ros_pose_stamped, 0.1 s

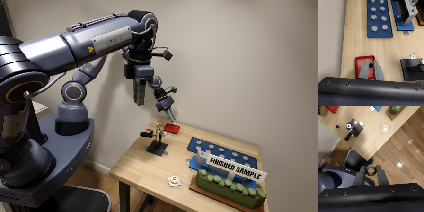R 432 -34 344, 0 0 -100, 52 -85 0, 27. L 564 282 88, 56 -24 -80, -40 -92 0, 11. Base. Camera 535 -544 606, -6 88 -48, 99 11 9
right_pose: {position: {x: 0.4320, y: -0.0338, z: 0.3441}, orientation: {x: 0.962, y: 0.273, z: -0.001, w: 0.001}}
right_gripper: {position: 0.0270}
left_pose: {position: {x: 0.5637, y: 0.2818, z: 0.0879}, orientation: {x: 0.927, y: -0.194, z: 0.313, w: 0.065}}
left_gripper: {position: 0.0107}
base: {forward: 0.0000, left: 0.0000, turn_left: 0.000}

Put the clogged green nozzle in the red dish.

right_pose: {position: {x: 0.4320, y: -0.0339, z: 0.3442}, orientation: {x: 0.962, y: 0.273, z: -0.001, w: 0.001}}
right_gripper: {position: 0.0000}
left_pose: {position: {x: 0.5684, y: 0.2949, z: 0.0660}, orientation: {x: 0.929, y: -0.181, z: 0.316, w: 0.061}}
left_gripper: {position: 0.0081}
base: {forward: -0.0001, left: 0.0000, turn_left: 0.000}
